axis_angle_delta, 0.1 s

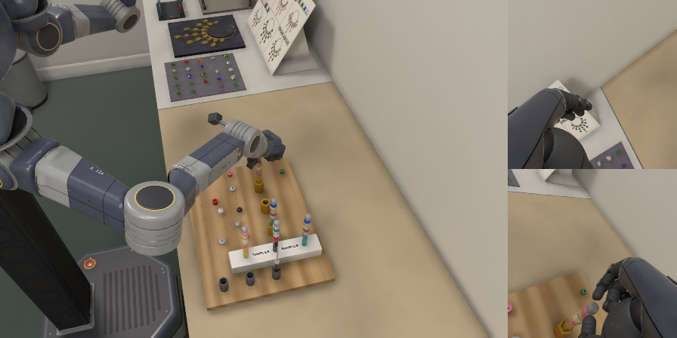R 574 -62 148, -7 14 -99, 79 61 3, 11, tips 18 28 106, 17 65 108, 6 43 74, -10 40 66, -21 39 60. L 505 338 417, 0 0 -100, -100 0 0, 96, tips 15 12 123, 21 -106 124, 4 -106 125, -13 -107 122, -28 -104 102. Base. Camera 390 -814 974, 15 65 -74, 97 -23 -1

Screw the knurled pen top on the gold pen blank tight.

right position: 0.0 0.2 0.0; rotation: 0.03 0.00 1.00 14.5; index: 0.0 0.0 0.0; middle: 0.0 0.0 0.0; ring: 0.0 0.0 0.0; little: 0.0 0.0 0.0
left position: 0.0 0.0 0.0
base: 0.0 0.0 0.0
